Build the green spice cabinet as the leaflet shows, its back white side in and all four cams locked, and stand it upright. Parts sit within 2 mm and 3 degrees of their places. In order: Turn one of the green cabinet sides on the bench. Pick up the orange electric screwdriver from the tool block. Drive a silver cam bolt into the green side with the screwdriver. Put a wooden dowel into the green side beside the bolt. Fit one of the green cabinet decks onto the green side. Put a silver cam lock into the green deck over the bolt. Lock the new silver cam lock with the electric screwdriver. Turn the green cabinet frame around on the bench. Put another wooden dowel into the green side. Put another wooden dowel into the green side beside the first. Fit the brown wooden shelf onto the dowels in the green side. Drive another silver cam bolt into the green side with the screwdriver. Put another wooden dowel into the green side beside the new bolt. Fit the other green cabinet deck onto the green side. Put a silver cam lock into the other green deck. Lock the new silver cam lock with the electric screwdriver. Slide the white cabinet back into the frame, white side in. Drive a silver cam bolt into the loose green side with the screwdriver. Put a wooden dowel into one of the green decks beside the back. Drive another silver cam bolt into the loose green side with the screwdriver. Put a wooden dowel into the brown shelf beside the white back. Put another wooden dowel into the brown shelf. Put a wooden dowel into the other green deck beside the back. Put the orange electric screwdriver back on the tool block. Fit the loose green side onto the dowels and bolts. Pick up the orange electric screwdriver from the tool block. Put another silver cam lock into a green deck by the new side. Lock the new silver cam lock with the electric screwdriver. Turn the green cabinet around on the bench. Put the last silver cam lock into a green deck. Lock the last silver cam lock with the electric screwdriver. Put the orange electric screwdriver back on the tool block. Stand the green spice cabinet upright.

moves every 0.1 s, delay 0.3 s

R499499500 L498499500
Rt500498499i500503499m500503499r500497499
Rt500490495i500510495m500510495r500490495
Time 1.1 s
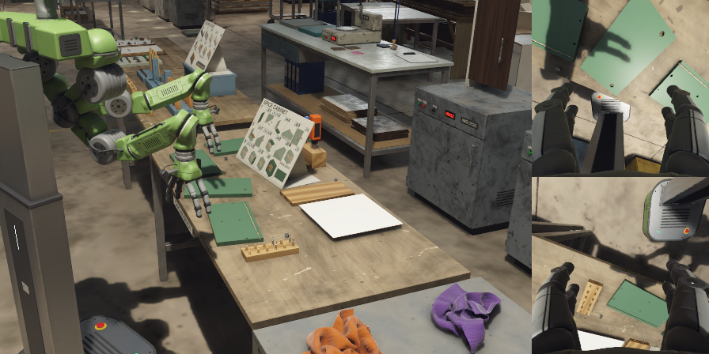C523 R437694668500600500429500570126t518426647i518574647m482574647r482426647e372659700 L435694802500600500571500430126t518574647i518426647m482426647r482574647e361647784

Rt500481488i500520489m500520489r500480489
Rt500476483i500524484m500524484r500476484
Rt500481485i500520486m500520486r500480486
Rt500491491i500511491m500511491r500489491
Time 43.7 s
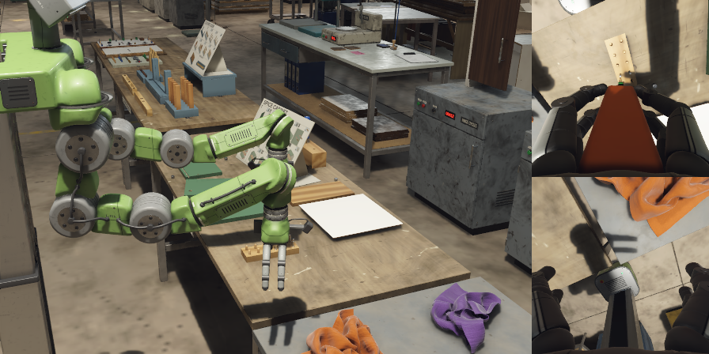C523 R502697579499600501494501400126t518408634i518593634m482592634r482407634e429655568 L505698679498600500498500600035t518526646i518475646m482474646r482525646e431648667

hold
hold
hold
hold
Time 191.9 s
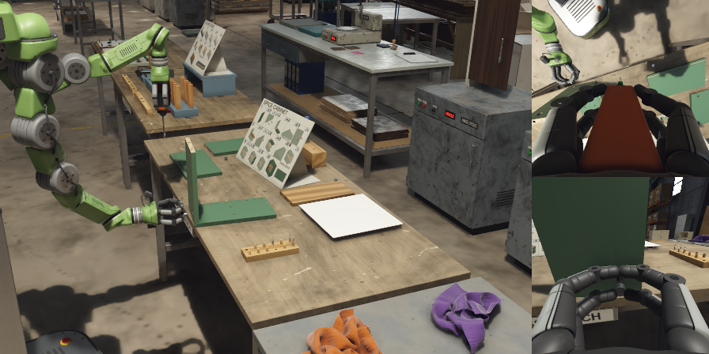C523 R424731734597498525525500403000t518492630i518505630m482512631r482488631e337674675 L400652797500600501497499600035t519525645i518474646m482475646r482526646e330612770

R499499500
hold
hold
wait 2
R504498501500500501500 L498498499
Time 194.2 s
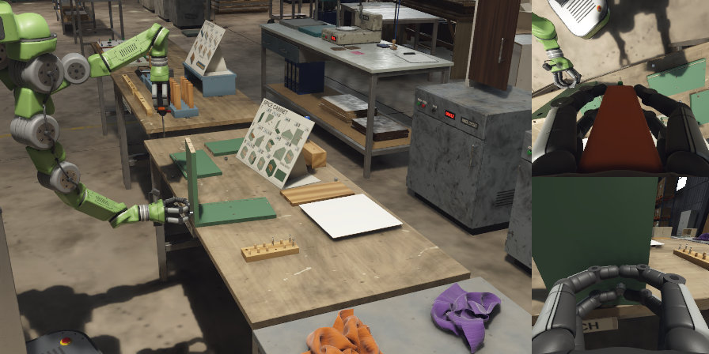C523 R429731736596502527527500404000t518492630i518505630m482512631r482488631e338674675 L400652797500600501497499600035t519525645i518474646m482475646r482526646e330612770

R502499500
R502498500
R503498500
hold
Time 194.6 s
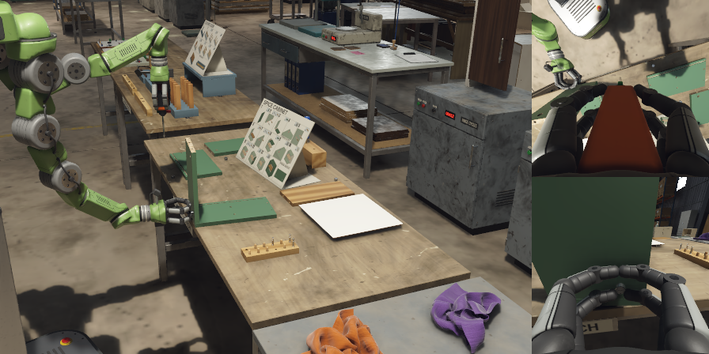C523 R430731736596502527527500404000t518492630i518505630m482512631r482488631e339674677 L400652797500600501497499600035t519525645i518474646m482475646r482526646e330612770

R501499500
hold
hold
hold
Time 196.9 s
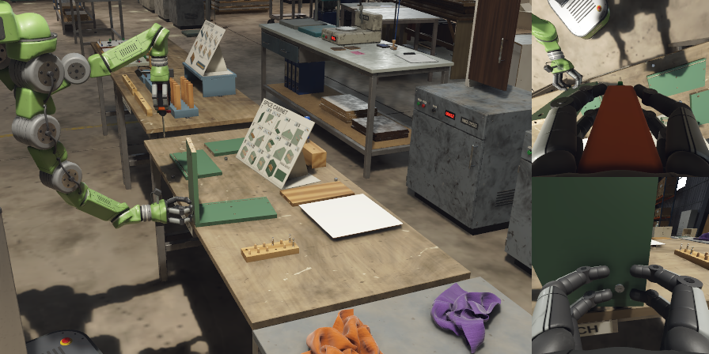C523 R431731736596502527527500404025t518479631i518520631m482520630r482480630e339674676 L400652797500600501497499600035t519525645i518474646m482475646r482526646e330612770

R495498499
hold
R499499500
hold
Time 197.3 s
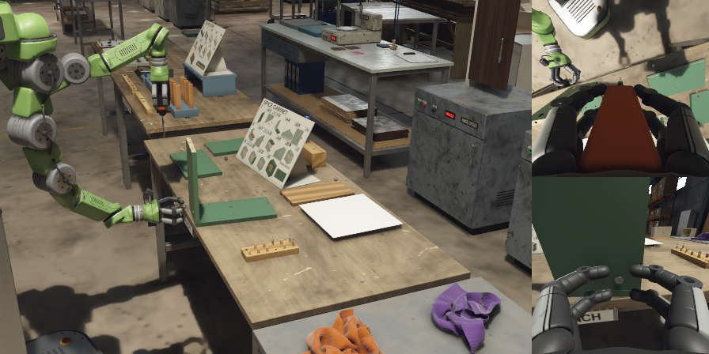C523 R424730734596503527527500404025t518479631i518520631m482520630r482480630e336673672 L400652797500600501497499600035t519525645i518474646m482475646r482526646e330612770

hold
R499499499
hold
hold
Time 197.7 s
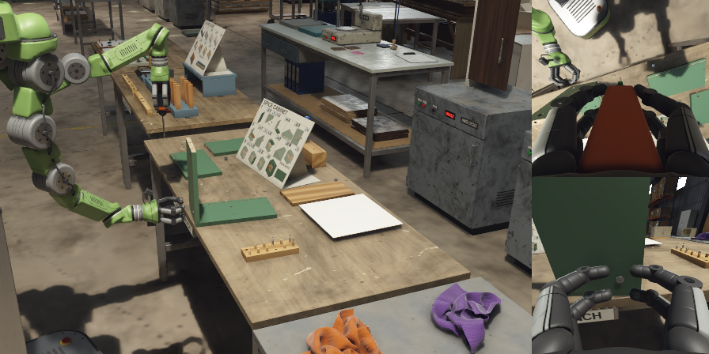C523 R424730735596503527527500404025t518479631i518520631m482520630r482480630e336673672 L400652797500600501497499600035t519525645i518474646m482475646r482526646e330612770

hold
R498495499501501502500t500496500i500505500m500505500r500495500
R496489499503503505500t500490501i500510500m500510500r500489500
R493481498506505510500t500486504i500515505m500515505r500484505
R491474498508507513500
R490471498509508515500m500507504r500493504
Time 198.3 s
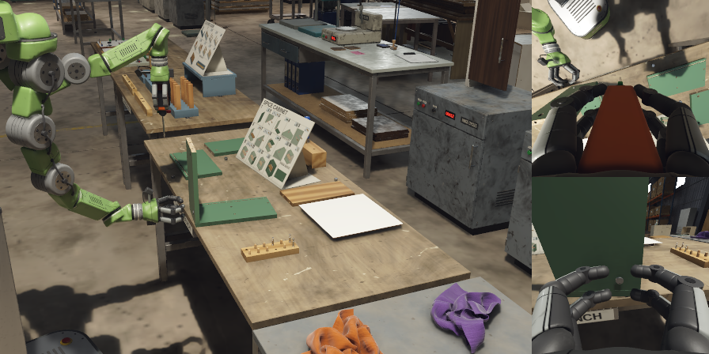C523 R424729734597505526526501403029t518477631i518522631m482522630r482478631e335673671 L400652797500600501497499600035t519525645i518474646m482475646r482526646e330612770

R490471499509509516500
R491471500509509516500m500501501
R492472500509509516500
R493471500510509517500
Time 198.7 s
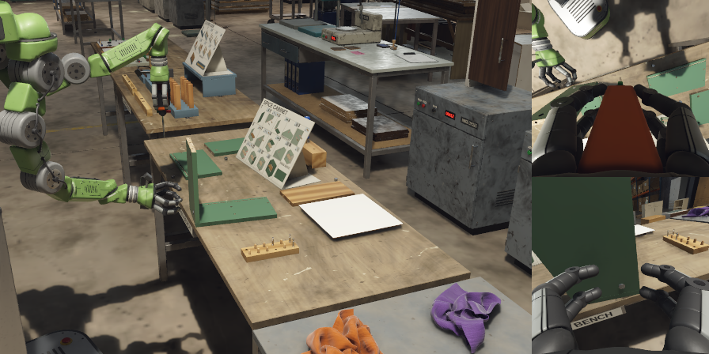C523 R420718733596522517513517402055t518465635i518535636m482535635r482464635e331669663 L400652797500600501497499600035t519525645i518474646m482475646r482526646e330612770

R493469500510510518500t500499501
R494468501510511519500
R495467502511511520500
R497468503511511521500
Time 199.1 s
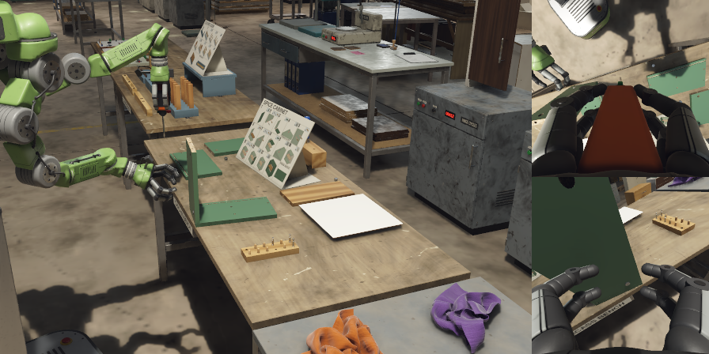C523 R417706733589544509493532406055t518465635i518536636m482536636r482464636e330662659 L400652797500600501497500600035t519525645i518474646m482475646r482526646e331612770

R499471504511511520500
R500472506511510518500
R501475506510509518500
R503477506509509517500
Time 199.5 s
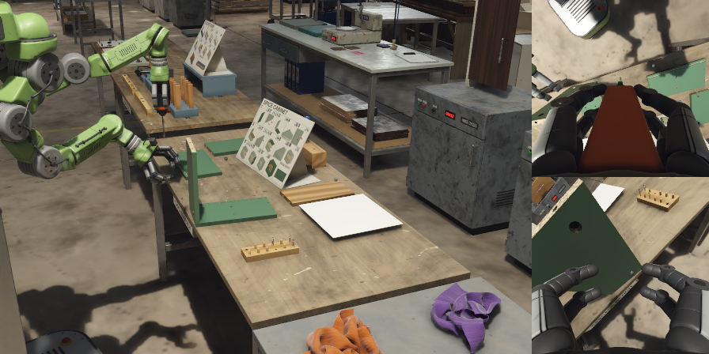C523 R415693734573568505467541415056t518464636i518536636m482536636r482464636e331657663 L400652797500600501497499600035t519525645i518474646m482475646r482526646e330612770

R504479507508509515500 L498499499
R504481507508508515500 L495506499503502502500
R505483507508508515500 L491515498508505504500
R506483508508508514500 L485530496515509508500
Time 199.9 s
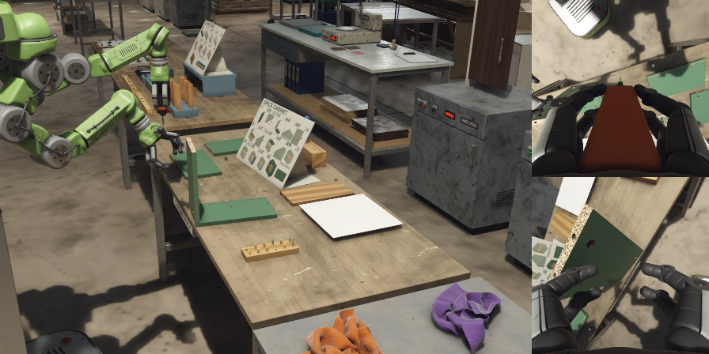C523 R416684737554584508445542428056t518464636i518536636m482536636r482464636e336652672 L400652797500600501497499600035t519525645i518474646m482475646r482526646e330612770

R506483508508508514500 L480542494520512511500
R507483508508508514500 L479546493523515512500
R507484509508507514500 L481542493523516512500
R508485510508507514500 L483537491522517511500
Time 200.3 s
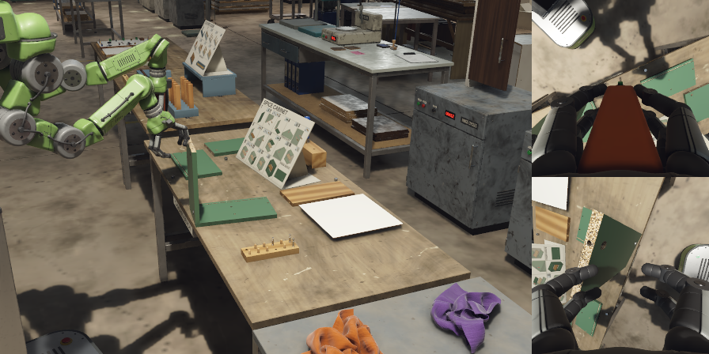C523 R418676742535593513428536440056t518464636i518536636m482536636r482464636e344647681 L395662796492598517508483598035t519525645i518474646m482475646r482526646e328617765

R508486510508507513500 L486531492521517510500
R505491507505505508500 L491518495513511506500
L496505498
R498499500
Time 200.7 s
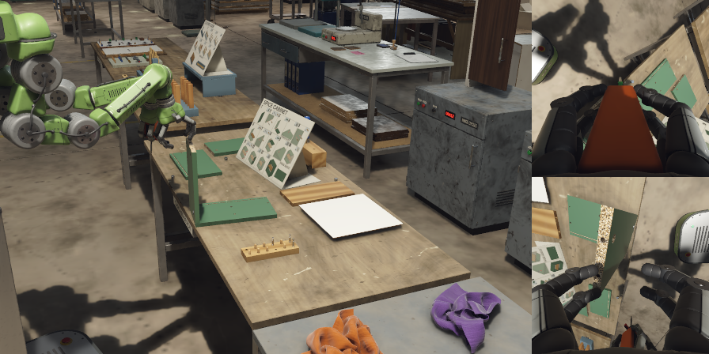C523 R422670746517596522415525453056t518464636i518536636m482536636r482464636e355641687 L387680794485584552536456582035t519525645i518474646m482475646r482526646e321631754

hold
hold
hold
hold
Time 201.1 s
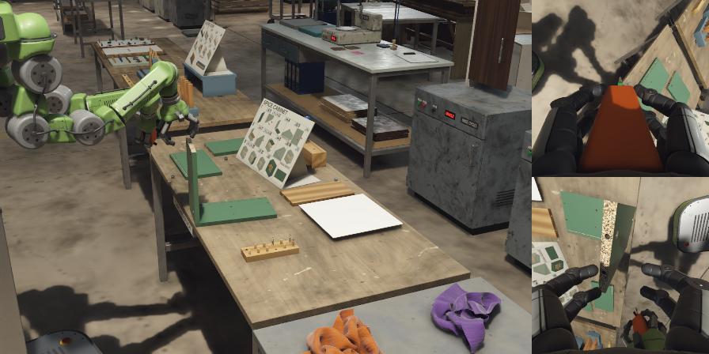C523 R422669747513596524413522457056t518464636i518536636m482536636r482464636e358639689 L386683794486580559543451576035t519525645i518474646m482475646r482526646e317636751

L498499501
hold
hold
hold
R504493505504503507500 L496509494509509504500
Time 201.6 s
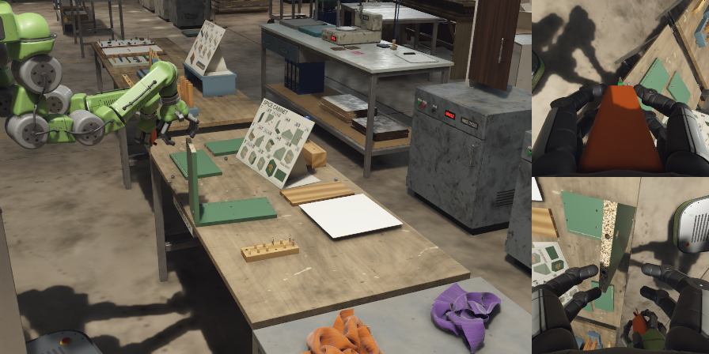C523 R423669747513596524413523457056t518464636i518536636m482536636r482464636e358639689 L386683794486580559543451576035t519525645i518474646m482475646r482526646e317636751

R509487511508507514500 L494520488518517507500
R512485513510509517500 L495523484520520508500
R512485513510509517500 L497520483519521507500
R509488510507507512500 L500518482517521507500e483516488
